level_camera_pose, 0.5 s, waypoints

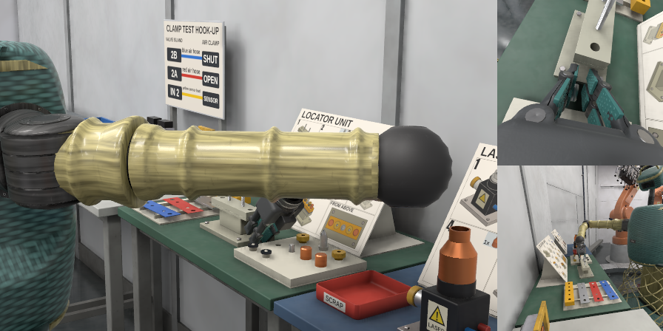R 23 488 1543, -37 70 60, 85 0 52, 18. Camera 520, 0 21 98, 100 0 0
R506622636463570560585500552018

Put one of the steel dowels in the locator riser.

R507622633
